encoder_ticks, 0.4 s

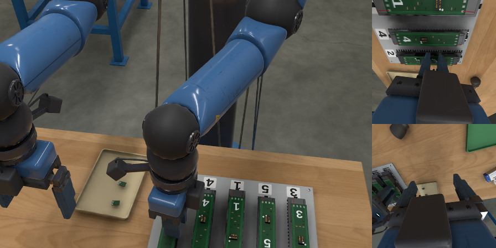R joints -4 31 74 0 -105 4, 613 -177 991, 0 0 -100, 0 -100 0, 94. L joints -21 26 67 0 -93 105, 556 29 907, 0 0 -100, 99 -12 0, 20. Torso joints 798. Camera 931 129 1519, -70 -15 -70, -20 98 -1
2001,2399,2887,2048,858,2096,94,1803,2344,2805,2046,995,3238,20,798

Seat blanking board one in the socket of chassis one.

2000,2398,2890,2048,857,2096,94,1795,2315,2892,2045,938,3290,20,798
